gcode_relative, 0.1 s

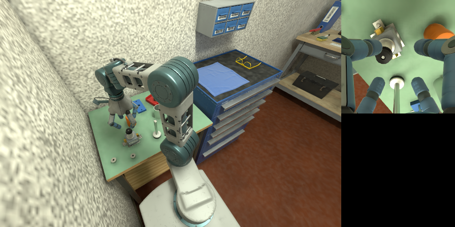R 499 123 994, 0 0 -100, 36 -93 0, 68, tips 0 -44 157, 44 0 157, 0 44 158, -44 0 158. Base. Camera 10 127 1533, 59 -31 -74, -46 -89 0

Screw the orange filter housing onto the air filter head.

G91 G1 X8.6 Y-3.2 Z1.3 A0.0 B0.0 C9.3 S68.7
